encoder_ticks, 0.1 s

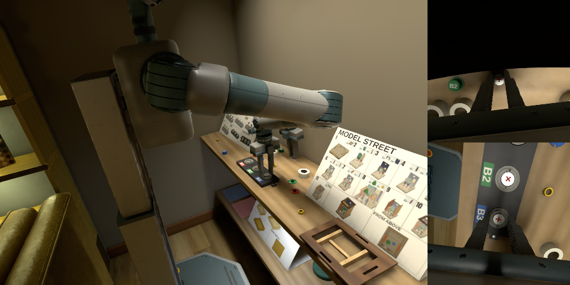R joints 71 5 -111 98 67 -71 3, 451 71 36, 0 0 -100, 99 13 0, 39. L joints 66 28 -96 78 -115 67 -115, 671 180 17, 12 2 -99, 13 -99 0, 23. Torso joints 831. Base. Camera 21 -786 652, 21 89 -41, 95 -29 -14
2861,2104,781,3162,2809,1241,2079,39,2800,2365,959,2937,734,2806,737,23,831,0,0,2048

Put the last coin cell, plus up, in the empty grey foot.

2869,2103,786,3169,2818,1233,2082,39,2807,2370,962,2951,737,2817,749,13,831,0,0,2048
